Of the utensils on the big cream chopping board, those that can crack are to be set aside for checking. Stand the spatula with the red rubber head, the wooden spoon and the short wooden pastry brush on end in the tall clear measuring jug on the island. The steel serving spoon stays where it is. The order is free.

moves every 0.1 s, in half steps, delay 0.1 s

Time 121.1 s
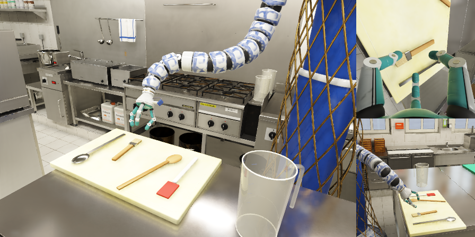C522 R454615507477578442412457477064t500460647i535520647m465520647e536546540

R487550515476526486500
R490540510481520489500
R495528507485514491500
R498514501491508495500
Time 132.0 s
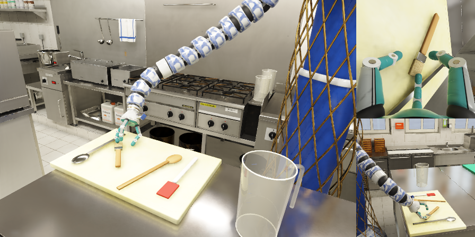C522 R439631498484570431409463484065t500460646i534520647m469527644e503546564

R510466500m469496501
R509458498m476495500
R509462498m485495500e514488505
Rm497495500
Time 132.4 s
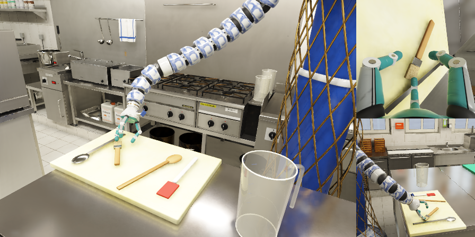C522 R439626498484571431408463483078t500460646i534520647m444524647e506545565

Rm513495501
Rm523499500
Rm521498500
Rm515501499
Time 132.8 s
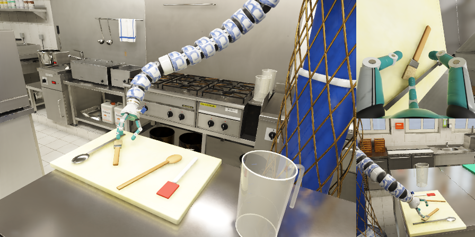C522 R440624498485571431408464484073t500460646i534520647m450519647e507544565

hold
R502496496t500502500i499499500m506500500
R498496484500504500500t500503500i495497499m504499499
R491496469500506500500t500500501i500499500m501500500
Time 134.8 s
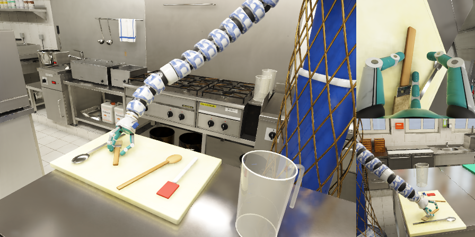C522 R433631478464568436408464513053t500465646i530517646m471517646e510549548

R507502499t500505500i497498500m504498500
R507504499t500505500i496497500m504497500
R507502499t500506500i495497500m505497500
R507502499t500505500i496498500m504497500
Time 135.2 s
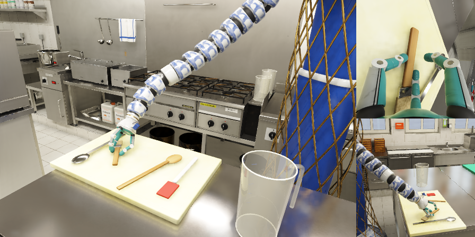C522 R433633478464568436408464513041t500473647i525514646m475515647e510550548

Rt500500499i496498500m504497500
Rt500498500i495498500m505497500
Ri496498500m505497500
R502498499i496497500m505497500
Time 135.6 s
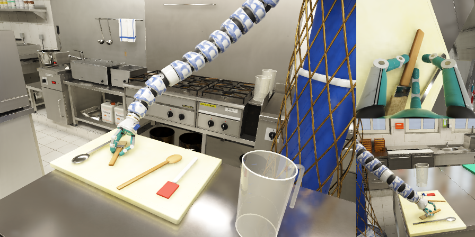C522 R434633478464568436408464513032t500475646i520512647m480512647e511550548

R502502499i496497500m505497500
R503504498i496497500m500499499
Ri495498500
R503504500i495498500
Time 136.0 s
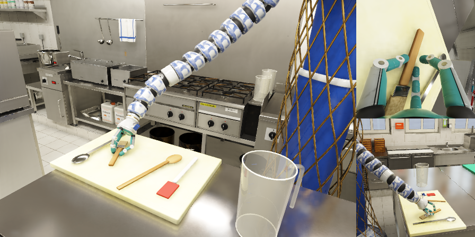C522 R434633478464568436408464513025t500475646i515509647m484510647e511550548

Ri495497500
Ri495497500
Ri495497499
Ri495497499
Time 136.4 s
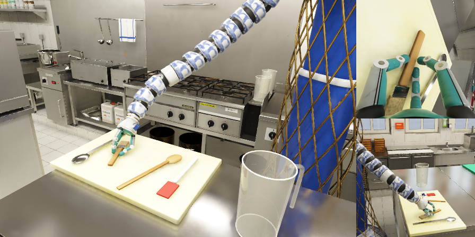C522 R434633478464568436408464513022t500476646i510506647m482511646e510550548

Ri495497500
R504502499t500501500i499499499m502498499
R512498496501502502500t500503499i497498497m505497498e528518493
R516492498501506502500e553534486
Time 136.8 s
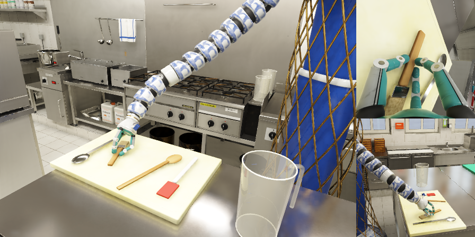C522 R434633478465568436408464513018t500476646i505503647m482511646e510550548

R524490499501512502500t500503499m505496498e576546476
R528490501501514502500m503497499e582548471
R534494501501516502500t500503499m502497499
R543500499500520500500i499500500
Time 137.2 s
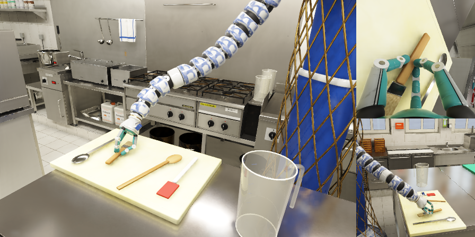C522 R437632478461569438408464518013t500477646i503502644m485510646e521556544

R547500501500524503500
R551502500500526503500
R550502502500526503500
R543504499498522501500
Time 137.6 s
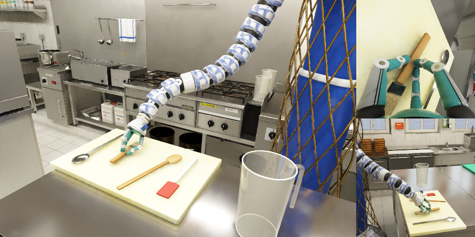C522 R444632479454569444411464529013t500478646i502502644m485510646e537564538

R530502502500516503500
R522504498501510502500
Ri501500501m500497500
R503496500
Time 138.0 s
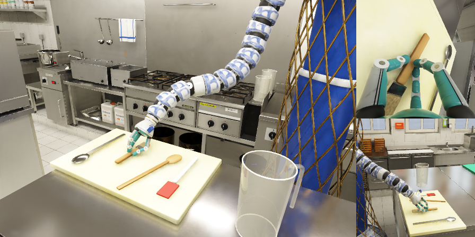C522 R450633479449568448415464538013t500478646i502502644m485510646e548567534

Rm501497499
hold
R502498499
hold
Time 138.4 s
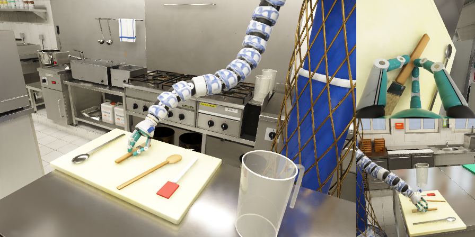C522 R450633479448568449415464538014t500478646i503502645m484509646e549567533

hold
R500498497
hold
hold
hold
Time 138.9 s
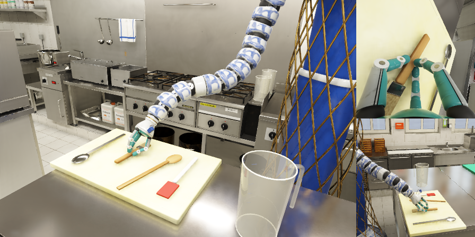C522 R450633479448568449415464538014t500478646i503502645m484509646e549567533

Rt500502500m502498499
Rt500501500m501500500
Rt500498500i501501500m499501500
Rt500496500i503502500m496502500
Rt500493500i508505501m494503500
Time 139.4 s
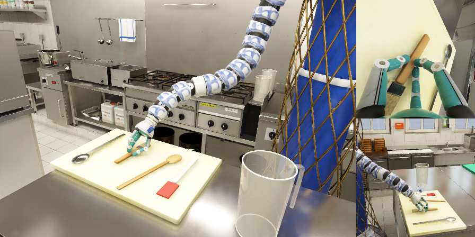C522 R450633479448568449415464538015t500477646i503502645m484510646e548567533

Ri517510501
Rt500499500
Rt500502500i512507501
R503498500t500494500i513507501m492504500
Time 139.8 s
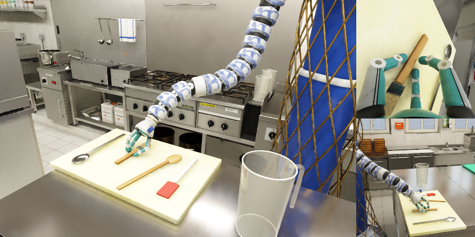C522 R450633479448568449415464538033t500471646i516510645m478513646e548567533

R501490502500496500500t500487500i515508501m487507500
R502480503500494500500
R505468506502490499500t500490501m493504500
R508462514502486499500t500497501i503502500
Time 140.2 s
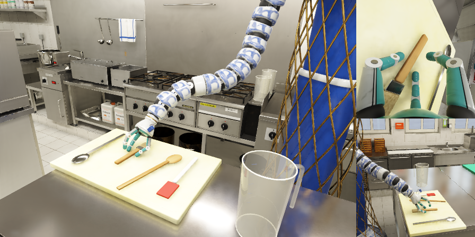C522 R450632480449568448415464537058t500462646i531518647m468518647e548567534

R517458528503480498500
R522458544502478499500t500501500
R526466556502476499500
R531482562503474498500
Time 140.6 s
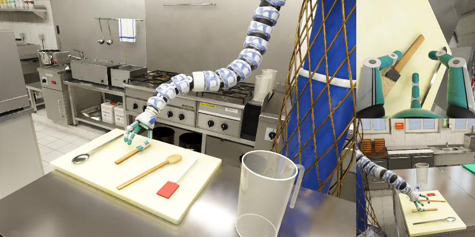C522 R451624484454569445411464528064t500459647i534520647m466520646e548566537

R530490568503474498500
R531500565502472499500
R528506559500472497500
R521510550499474498500
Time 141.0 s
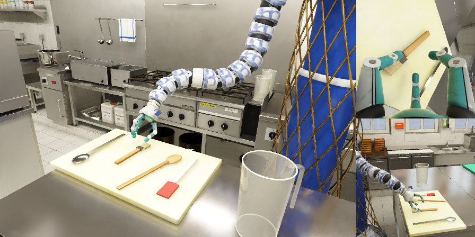C522 R457622495464571439408464514064t500460647i534520647m465520646e549567546

R515510532499476498500
R506508518499482498500
R506504508
hold
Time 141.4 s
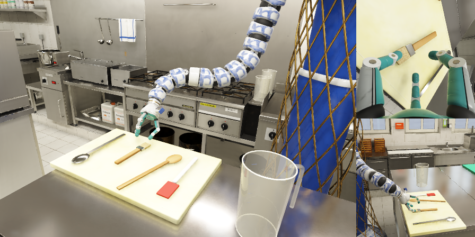C522 R459624502472570434407464501064t500460647i534520647m465520646e545568554

hold
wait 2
R502500499
hold
R502500499
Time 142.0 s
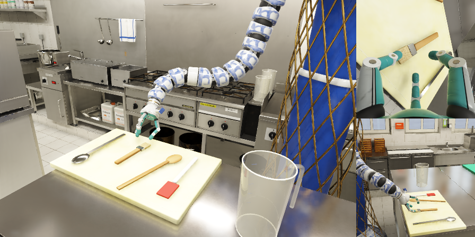C522 R459624503474571434406465499064t500460647i534520647m465520646e544567555

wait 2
R513500490501506502500
R522500483501514502500
R527506476500524500500
R523510477500530500500
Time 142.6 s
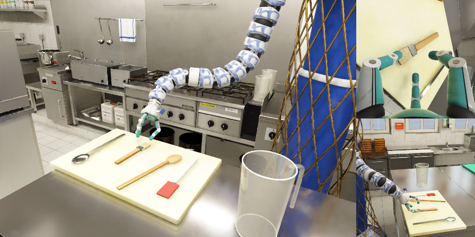C522 R461625502472571435406465502064t500460647i534520647m465520646e547568553

R511516481501526502500
R506524485501518502500
R505528491
R502524496
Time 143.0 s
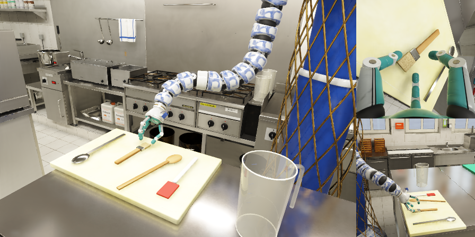C522 R463628498463571440408465516064t500460647i534520647m465520646e555570547

R502516499
R502510499t500501500
R503506498500502500500t500505499i494497499m505497499
R503504498t500505500i496498500m504498500
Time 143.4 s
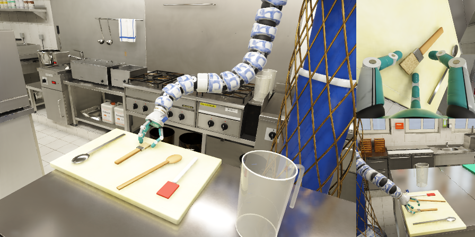C522 R463631498462571441408465517064t500460647i534520647m465520646e556572547

R503504498t500505500i496498500m504498500
R502504499t500502500i498499500m502499500
R502504499t500507499i491495498m509495498
Rt500509498i488493497m512493497
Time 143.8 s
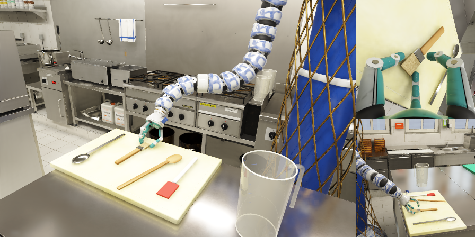C522 R463632498462571441408465518054t500465646i530517646m470518646e556572547

R503504498t500513496i484491494m516491494
R503502498t500512496i486492494m515491494
Rm512490495
Rt500513496i494496498m511487495
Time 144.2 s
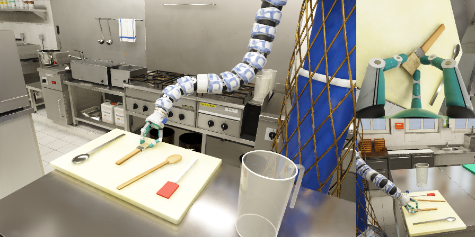C522 R463633498462571441408465518032t500472645i515509641m479516644e555572547

R502500499m509485495
hold
Rm509484494
Rt500511496i501501501m508484494
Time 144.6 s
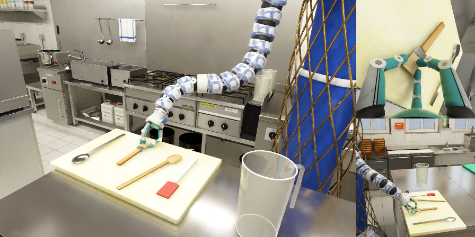C522 R463633498462571441408465518026t500473645i509505639m480517645e555572547

Rt500510497i502501502m507484495
Rt500509497i503502502m506484495
Rt500509498m506485496
Rt500508498i503502502m505486497
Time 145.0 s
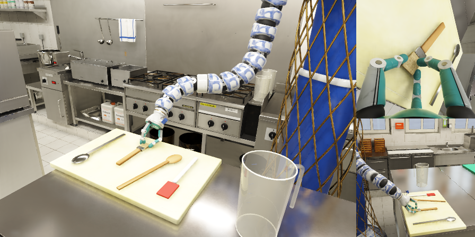C522 R463633498462571441408465518028t500473645i510506641m479516645e555572547

R504498499
R503492498t500507498i503502501m505488496
R502486496t500506498i503502501m505489496
R501478494t500505498i504502501m504491497
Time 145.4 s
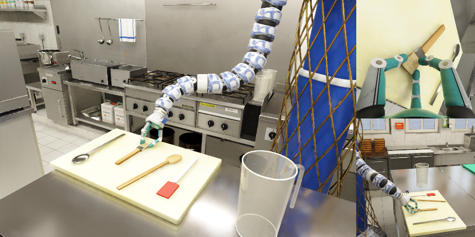C522 R463633498462571441408465518032t500472646i513508643m476515646e555572547

R499470493t500505499m504492498
R497462490t500507498i501500500m507491497
R493446488502500499500t500510497i496498499m511489495
R493432488503500498500t500511496i495497498
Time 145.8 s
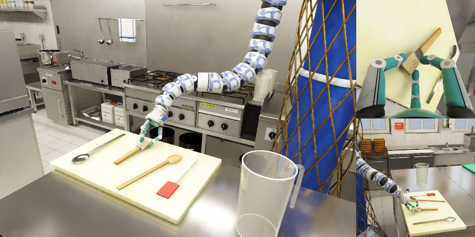C522 R463629497462571441408465518035t500471646i516509643m475514646e556571546

R494414489508500497500t500510496
R498402491509498495500t500509497i500500499m508490496
R497390492512500493500t500507498i503502502m506491497
R499390493514500489500t500506498i504503502m505491497
